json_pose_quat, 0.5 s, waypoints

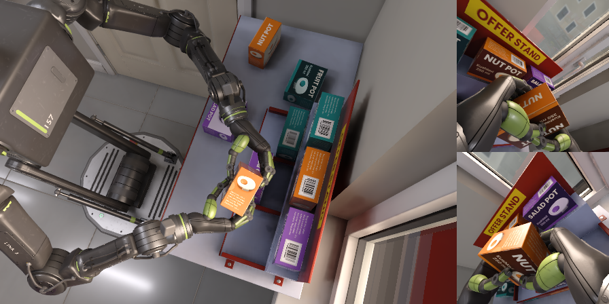R 554 -54 210, 24 96 -12, 94 -26 -24, 52, tips 15 13 124, 21 80 126, 4 81 125, -12 81 122, -27 82 109. L 564 -27 246, 3 -98 -17, -99 -5 13, 52, tips 15 -14 124, 21 -82 125, 4 -81 125, -12 -81 121, -28 -90 108. Base. Camera 634 -223 1030, -15 30 -94, 95 31 -6
{"right": {"position": [0.554, -0.054, 0.210], "rotation": [0.468, -0.641, -0.387, -0.468], "gripper": 0.052, "thumb": [0.015, 0.013, 0.124], "index": [0.021, 0.080, 0.126], "middle": [0.004, 0.081, 0.125], "ring": [-0.012, 0.081, 0.122], "little": [-0.027, 0.082, 0.109]}, "left": {"position": [0.564, -0.027, 0.246], "rotation": [0.478, 0.583, -0.495, 0.432], "gripper": 0.052, "thumb": [0.015, -0.014, 0.124], "index": [0.021, -0.082, 0.125], "middle": [0.004, -0.081, 0.125], "ring": [-0.012, -0.081, 0.121], "little": [-0.028, -0.090, 0.108]}, "base": [0.000, 0.000, 0.000]}

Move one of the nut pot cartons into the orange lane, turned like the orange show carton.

{"right": {"position": [0.555, -0.054, 0.210], "rotation": [0.468, -0.643, -0.386, -0.468], "gripper": 0.036, "thumb": [0.016, 0.028, 0.122], "index": [0.021, 0.071, 0.125], "middle": [0.004, 0.077, 0.124], "ring": [-0.012, 0.078, 0.121], "little": [-0.028, 0.080, 0.109]}, "left": {"gripper": 0.074, "thumb": [0.015, 0.002, 0.124], "index": [0.021, -0.097, 0.125], "middle": [0.004, -0.096, 0.126], "ring": [-0.013, -0.095, 0.121], "little": [-0.028, -0.100, 0.104]}}
